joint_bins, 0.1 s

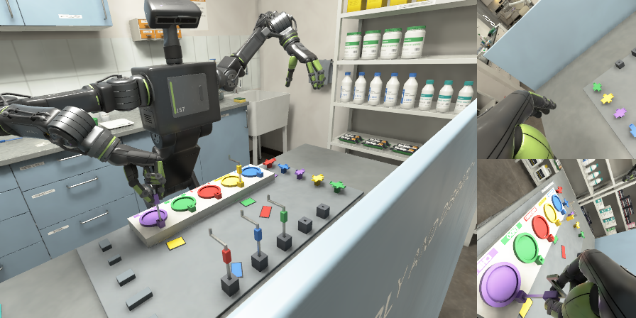R joints 84 85 -86 110 120 -55 -83, 429 -324 121, 41 2 -91, 2 100 2, 1, tips 15 36 124, 16 57 125, 7 45 63, -10 43 56, -22 42 51. L joints -7 129 28 123 104 -58 53, 414 257 300, 0 0 -100, -100 0 0, 96, tips 15 12 123, 21 -106 124, 4 -106 125, -13 -107 122, -28 -104 102. Torso joints 435. Base. Camera 961 -512 423, -70 59 -39, 66 75 -6

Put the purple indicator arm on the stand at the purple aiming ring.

127 128 127 128 128 129 127 0 128 128 128 128 128 128 128 128 128 128 128 128 128 128 128 128 128 128 128 128 128 128 255 128 128 128 128 128 128 128 128 128 128 128 128 128 128 128 128 128 128 128
